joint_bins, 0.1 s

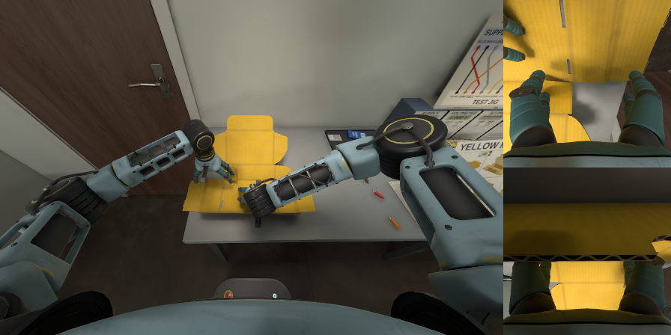R joints 90 14 -122 113 42 -72 27, 436 -21 795, 55 0 -84, 0 100 0, 112, tips 19 -66 131, 19 67 131, -19 66 131, -19 -66 131. L joints 58 36 -67 95 61 -93 -37, 494 145 826, 7 0 -100, 1 100 0, 112, tips 19 66 131, 19 -66 131, -19 -68 131, -19 66 131. Torso joints 661. Base. Head 0 52. Camera 126 1 1354, 62 0 -79, 0 -100 0

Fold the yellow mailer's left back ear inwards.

128 128 128 128 128 128 128 233 128 128 128 128 128 128 128 128 128 128 128 128 125 139 130 139 128 131 128 255 128 128 128 128 128 128 128 128 128 128 128 128 128 128 128 128 128 128
